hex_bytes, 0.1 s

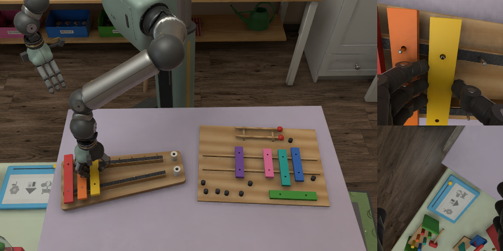R -507 1006 1023, 0 100 0, 63 0 -78, 126, tips 0 -75 145, 23 74 147, 0 74 147, -23 74 147. L -317 1142 710, -5 100 -1, 98 5 18, 25, tips 0 22 145, 23 -21 146, 0 -21 146, -23 -21 146. Base. Camera 1210, 0 79 62, 100 -1 0

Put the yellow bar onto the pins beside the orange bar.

8008008008008008000008008008008008008008008008008008008007FD7FA80A800800800EB2800800800800800800800800800800800800800800800
